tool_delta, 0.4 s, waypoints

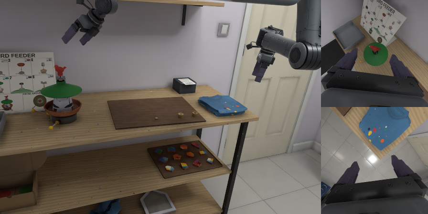R 514 344 1239, -15 99 5, 20 -2 98, 94. L -345 196 1078, -68 71 16, 41 19 89, 94. Base. Camera 576, 3 40 91, 100 -7 0

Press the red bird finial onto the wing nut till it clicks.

done
